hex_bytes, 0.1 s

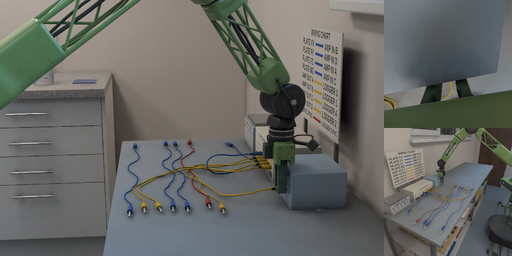R 220 507 1492, 0 100 0, 7 0 -100, 24. Base. Camera 538, 0 22 98, 100 1 0

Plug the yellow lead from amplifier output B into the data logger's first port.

7E97FD7BF80080081CC5F800800800
